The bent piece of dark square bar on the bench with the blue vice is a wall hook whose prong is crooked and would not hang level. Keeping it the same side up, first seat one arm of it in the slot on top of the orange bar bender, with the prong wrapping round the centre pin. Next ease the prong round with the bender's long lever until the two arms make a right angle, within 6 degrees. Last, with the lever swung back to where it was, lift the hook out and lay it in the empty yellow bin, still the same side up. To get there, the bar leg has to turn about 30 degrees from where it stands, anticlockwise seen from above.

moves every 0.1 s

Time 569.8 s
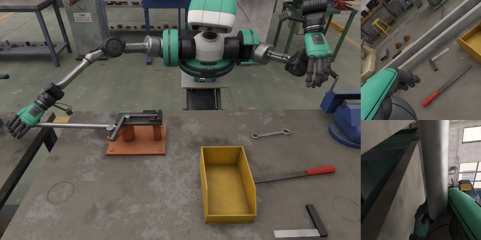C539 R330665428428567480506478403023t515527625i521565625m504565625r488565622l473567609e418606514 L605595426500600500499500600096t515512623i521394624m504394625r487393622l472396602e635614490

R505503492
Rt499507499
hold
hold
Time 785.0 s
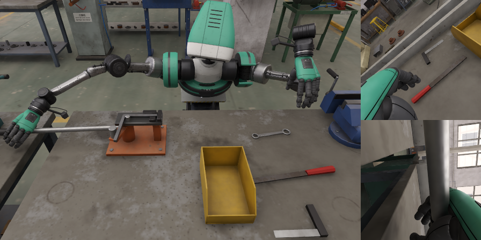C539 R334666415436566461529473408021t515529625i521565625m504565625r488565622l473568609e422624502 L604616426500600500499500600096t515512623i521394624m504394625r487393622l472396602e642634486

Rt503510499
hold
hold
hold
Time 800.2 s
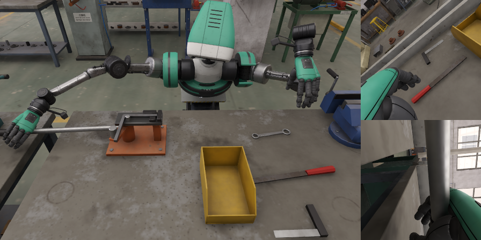C539 R334666414436565460530473408021t515529624i521565625m504565625r488565622l473568609e422625501 L604616427500600500499500600096t515512623i521394624m504394625r487393622l472396602e642634486

hold
hold
Rt501511499
hold
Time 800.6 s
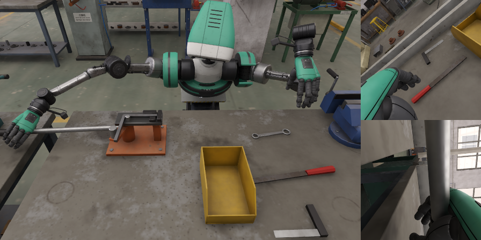C539 R334666414436565460530473408022t515528625i521565625m504565625r488565622l473568609e422625501 L604616427500600500499500600096t515512623i521394624m504394625r487393622l472396602e642634486

hold
R510499482t501511498
hold
hold
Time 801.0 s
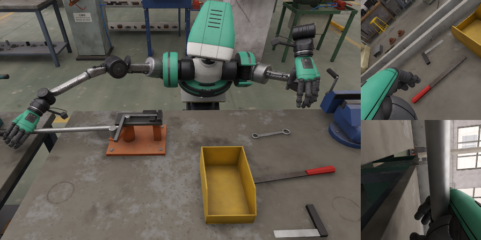C539 R334666414436565460530473408020t515529624i521565625m504565625r488565622l473568609e422625501 L604616427500600500499500600096t515512623i521394624m504394625r487393622l472396602e642634486

hold
hold
Rt501509499
hold
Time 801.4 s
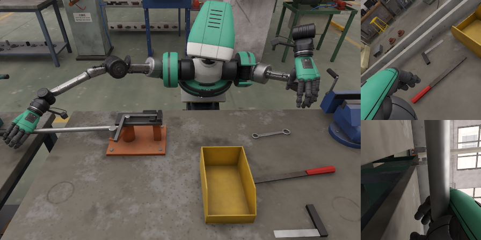C539 R334666414436566460530473408020t515530624i521565625m504565625r488565622l473568609e422625501 L604616426500600500499500600096t515512623i521394624m504394625r487393622l472396602e642634486

Rt501508499
R510499482504506501500
Rt502509499
Rt502509499
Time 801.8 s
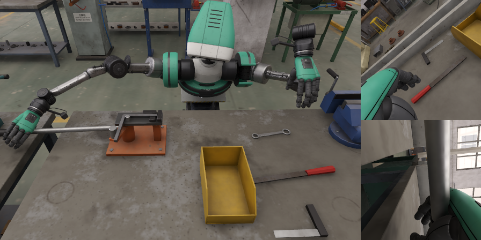C539 R334666414436565460530473409021t514529624i521565625m504565625r488565622l473568609e422625502 L604616426500600500499500600096t515512623i521394624m504394625r487393622l472396602e642634486

hold
hold
hold
hold
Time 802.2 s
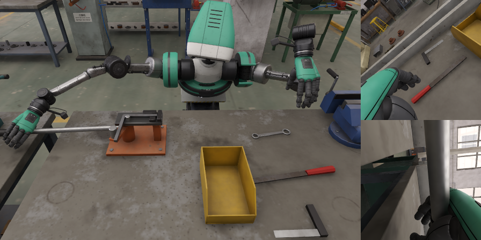C539 R334666414436566460530473408021t514529625i521565625m504565625r488565622l473568609e422625501 L604616426500600500499500600096t515512623i521394624m504394625r487393622l472396602e642634486

hold
Rt503509499
hold
hold
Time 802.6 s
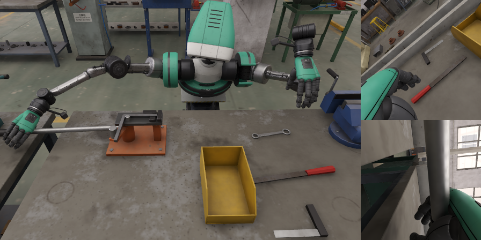C539 R334666414436566460530473408021t515529625i521565625m504565625r488565622l473568609e422625501 L604616426500600500499500600096t515512623i521394624m504394625r487393622l472396602e642634486

hold
hold
hold
hold
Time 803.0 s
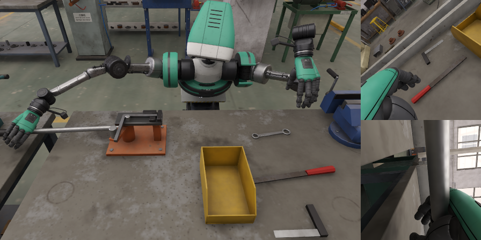C539 R334666414436566460530473408021t515529625i521565625m504565625r488565622l473568609e422625501 L604616426500600500499500600096t515512623i521394624m504394625r487393622l472396602e642634486

hold
hold
hold
hold
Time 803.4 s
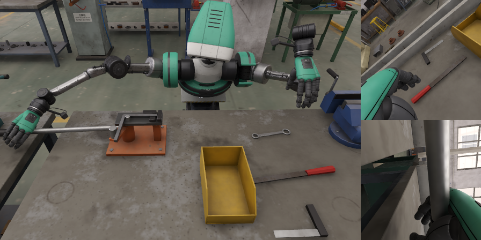C539 R334666414436566460530473408021t515529625i521565625m504565625r488565622l473568609e422625501 L604616426500600500499500600096t515512623i521394624m504394625r487393622l472396602e642634486

hold
hold
hold
hold
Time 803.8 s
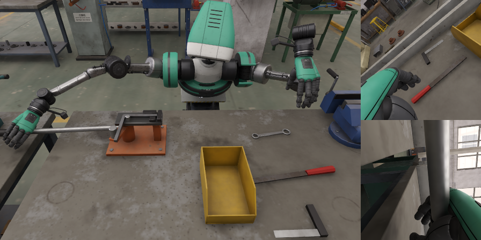C539 R334666414436566460530473408021t515529625i521565625m504565625r488565622l473568609e422625501 L604616426500600500499500600096t515512623i521394624m504394625r487393622l472396602e642634486

hold
hold
hold
hold
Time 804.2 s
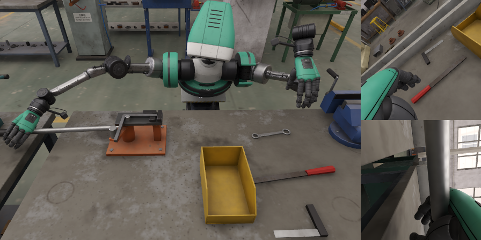C539 R334666414436566460530473408021t515529625i521565625m504565625r488565622l473568609e422625501 L604616426500600500499500600096t515512623i521394624m504394625r487393622l472396602e642634486

hold
hold
R510499482
hold
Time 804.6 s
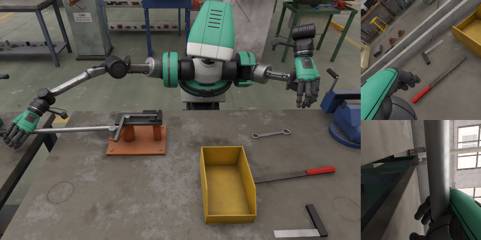C539 R334666414436566460530473408021t515529625i521565625m504565625r488565622l473568609e422625501 L604616426500600500499500600096t515512623i521394624m504394625r487393622l472396602e642634486

hold
Rt502509498
hold
hold
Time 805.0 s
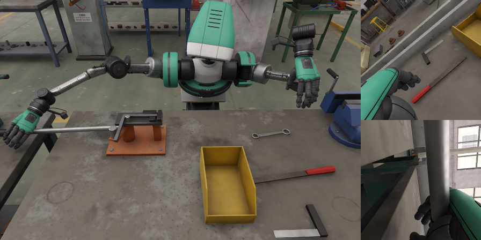C539 R334666413436566460530473408020t515530624i521565625m504565625r488565622l473568609e422625501 L604616426500600500499500600096t515512623i521394624m504394625r487393622l472396602e642634486

hold
hold
Rt501507500
hold
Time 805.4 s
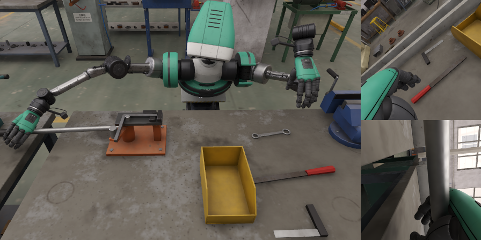C539 R334666413436566460530473408020t515529624i521565625m504565625r488565622l473568609e422625501 L604616426500600500499500600096t515512623i521394624m504394625r487393622l472396602e642634486

hold
hold
R510499482
Rt502510499
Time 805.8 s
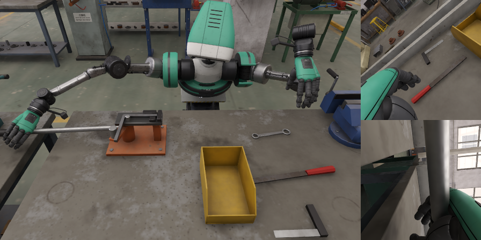C539 R334666413436566460530473408023t514527625i521565625m504565625r488565622l473568609e422625501 L604616426500600500499500600096t515512623i521394624m504394625r487393622l472396602e642634486

hold
Rt503511499
hold
hold
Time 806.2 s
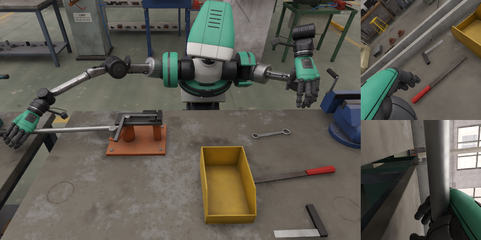C539 R334666413436566460530473408022t515528625i521565625m504565625r488565622l473568609e422625501 L604616426500600500499500600096t515512623i521394624m504394625r487393622l472396602e642634486

Rt503511498
hold
hold
hold
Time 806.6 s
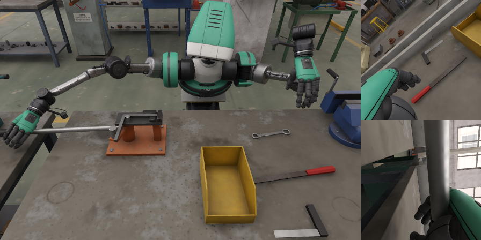C539 R334666413436566460530473408020t515530624i521565625m504565625r488565622l473568609e422625501 L604616426500600500499500600096t515512623i521394624m504394625r487393622l472396602e642634486

hold
hold
R510499481504505502500t502508499
hold
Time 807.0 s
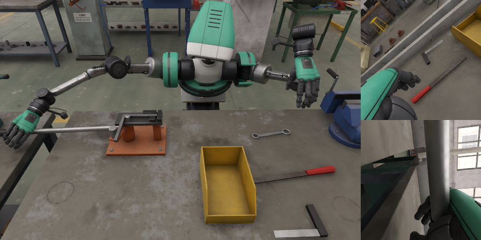C539 R334666413437566459531473409020t515530624i521565625m504565625r488565622l473568609e422625501 L604616426500600500499500600096t515512623i521394624m504394625r487393622l472396602e642634486

R510499482
R510499482t502508500
Rt502507500
hold
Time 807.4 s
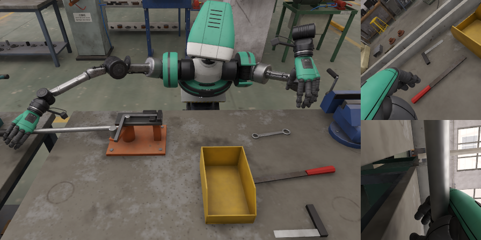C539 R334666413437566459531473409022t515528625i521565625m504565625r488565622l473568609e422625501 L604616426500600500499500600096t515512623i521394624m504394625r487393622l472396602e642634486

hold
Rt503510499
hold
Rt503511498
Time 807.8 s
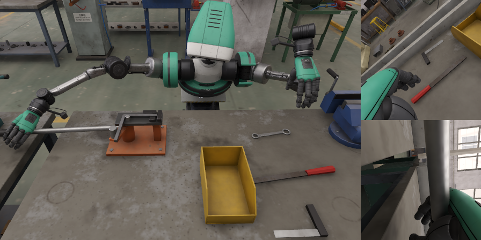C539 R334666413437566459531473409023t515527625i521565625m504565625r488565622l473568609e422625501 L604616426500600500499500600096t515512623i521394624m504394625r487393622l472396602e642634486

hold
hold
hold
Rt502509499
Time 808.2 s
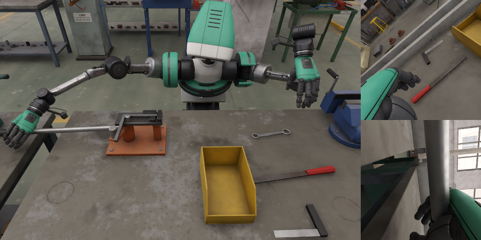C539 R334666413437566459531473409020t515530624i521565625m504565625r488565622l473568609e422625501 L604616426500600500499500600096t515512623i521394624m504394625r487393622l472396602e642634486

R510499482
hold
hold
Rt502509499
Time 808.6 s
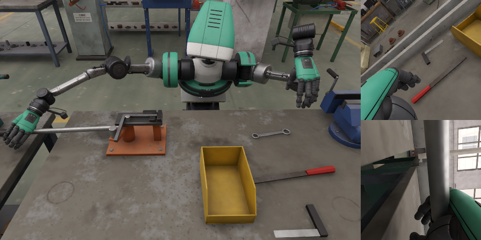C539 R334666413437566459531473409021t515529624i521565625m504565625r488565622l473568609e422625501 L604616426500600500499500600096t515512623i521394624m504394625r487393622l472396602e642634486

hold
hold
R510499481
hold
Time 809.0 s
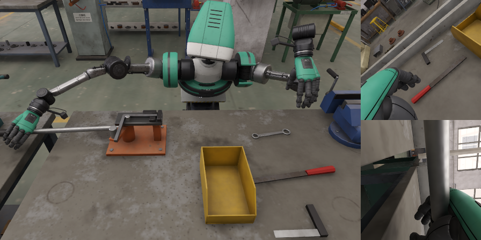C539 R334666413437566459531473409021t515529624i521565625m504565625r488565622l473568609e422625501 L604616426500600500499500600096t515512623i521394624m504394625r487393622l472396602e642634486

Rt502509499
hold
hold
hold
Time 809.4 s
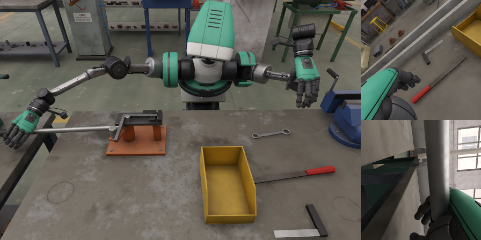C539 R334666413437566459531473409021t515529624i521565625m504565625r488565622l473568609e422626501 L604616426500600500499500600096t515512623i521394624m504394625r487393622l472396602e642634486

hold
hold
hold
hold
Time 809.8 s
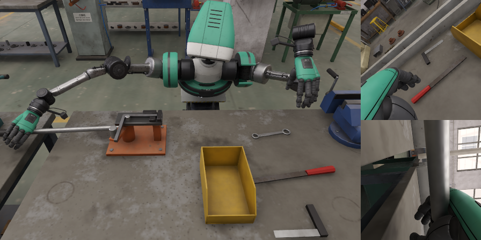C539 R334666413437566459531473409021t515529624i521565625m504565625r488565622l473568609e422626501 L604616426500600500499500600096t515512623i521394624m504394625r487393622l472396602e642634486

hold
hold
hold
hold
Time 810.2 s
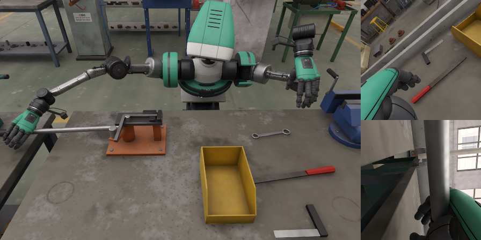C539 R334666413437566459531473409021t515529624i521565625m504565625r488565622l473568609e422626501 L604616426500600500499500600096t515512623i521394624m504394625r487393622l472396602e642634486

R511499481
hold
hold
hold
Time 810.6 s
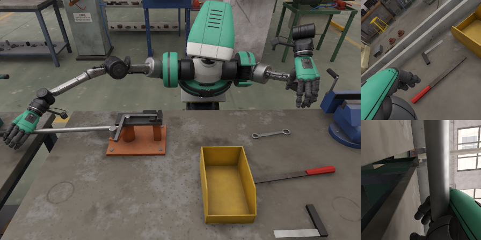C539 R334666413437566459531473409021t515529624i521565625m504565625r488565622l473568609e422625501 L603616426500600500499500600096t515512623i521394624m504394625r487393622l472396602e642634486

hold
hold
hold
hold
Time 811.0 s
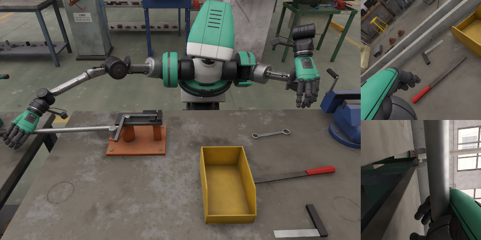C539 R334666413437566459531473409021t515529624i521565625m504565625r488565622l473568609e422626501 L604616426500600500499500600096t515512623i521394624m504394625r487393622l472396602e642634486

hold
hold
hold
hold
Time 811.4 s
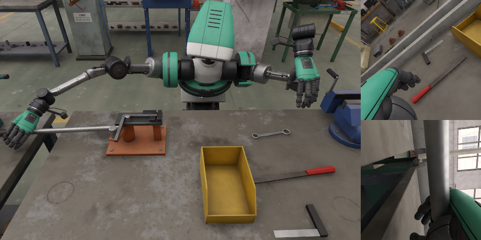C539 R334666413437566459531473409021t515529624i521565625m504565625r488565622l473568609e422626501 L604616426500600500499500600096t515512623i521394624m504394625r487393622l472396602e642634486

hold
hold
hold
hold
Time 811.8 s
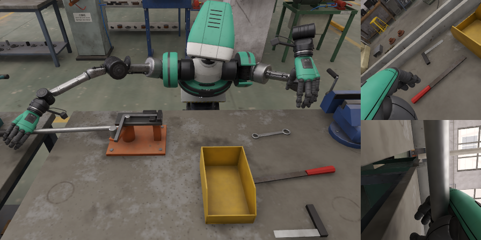C539 R334666413437566459531473409021t515529624i521565625m504565625r488565622l473568609e422626501 L604616426500600500499500600096t515512623i521394624m504394625r487393622l472396602e642634486

hold
hold
hold
hold
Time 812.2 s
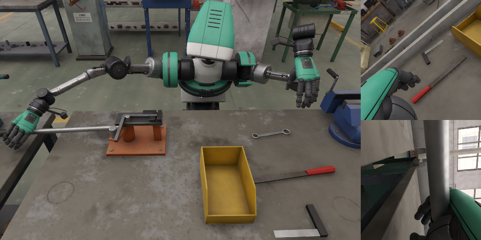C539 R334666413437566459531473409021t515529624i521565625m504565625r488565622l473568609e422626501 L604616426500600500499500600096t515512623i521394624m504394625r487393622l472396602e642634486

hold
hold
hold
hold
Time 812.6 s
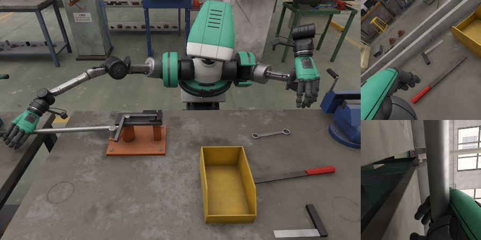C539 R334666413437566459531473409021t515529624i521565625m504565625r488565622l473568609e422626501 L604616426500600500499500600096t515512623i521394624m504394625r487393622l472396602e642634486

hold
R511499481t503510499
hold
hold
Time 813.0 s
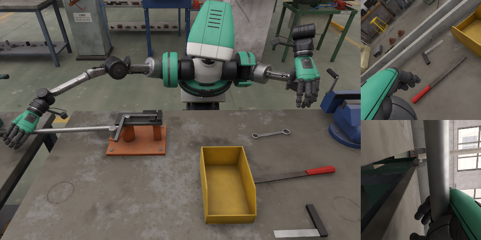C539 R334666413437566459531473409022t515528625i521565625m504565625r488565622l473568609e422626501 L603616426500600500499500600096t515512623i521394624m504394625r487393622l472396602e642634486

hold
hold
hold
hold
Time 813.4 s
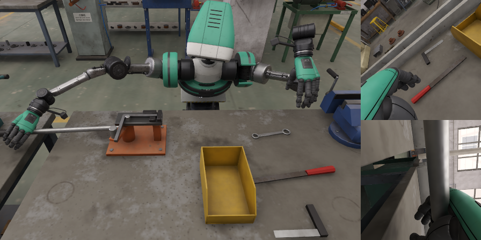C539 R334666413437566459531473409022t515528625i521565625m504565625r488565622l473568609e422626501 L603616426500600500499500600096t515512623i521394624m504394625r487393622l472396602e642634486

hold
hold
hold
hold
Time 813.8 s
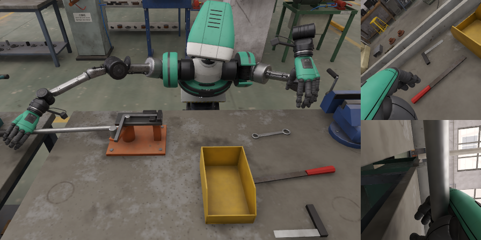C539 R334666413437566459531473409022t515528625i521565625m504565625r488565622l473568609e422626501 L604616426500600500499500600096t515512623i521394624m504394625r487393622l472396602e642634486

hold
hold
Rt503511498
hold
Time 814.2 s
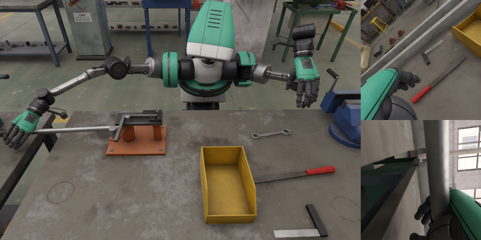C539 R334666413437566459531473409021t515529624i521565625m504565625r488565622l473568609e422626501 L604616426500600500499500600096t515512623i521394624m504394625r487393622l472396602e642634486

hold
hold
hold
hold
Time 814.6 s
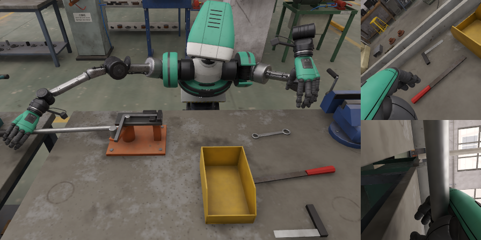C539 R334666413437566459531473409019t515530624i521565625m504565625r488565622l473568609e422626501 L604616426500600500499500600096t515512623i521394624m504394625r487393622l472396602e642634486

Rt502508499
Rt502508500
hold
hold
